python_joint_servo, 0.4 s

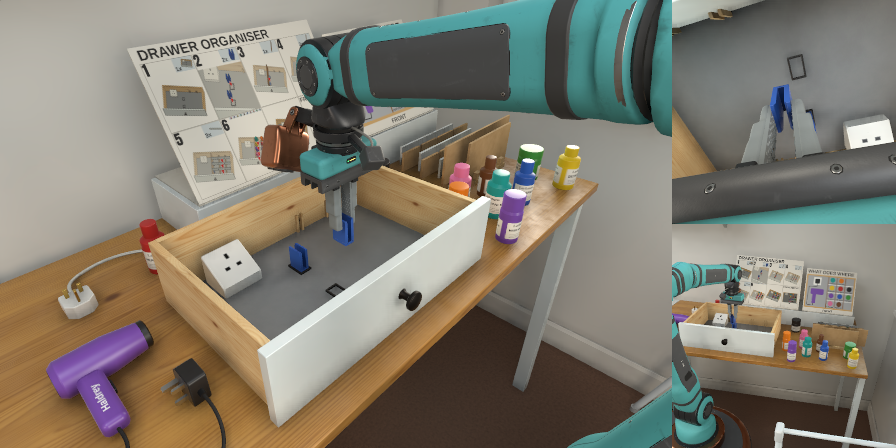R joints -18 -19 121 -1 78 -8, 434 119 146, 0 -1 -100, -45 89 -1, 17. Base. Camera -120 281 500, 82 -22 -53, -29 -96 -4
arm.servo_j([-0.315, -0.339, 2.113, -0.009, 1.368, -0.147])
arm.gripper.move(0.017)
base.move(0.000, 0.000, 0.000)

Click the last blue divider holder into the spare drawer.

arm.servo_j([-0.363, -0.334, 2.252, -0.001, 1.224, -0.121])
arm.gripper.move(0.000)
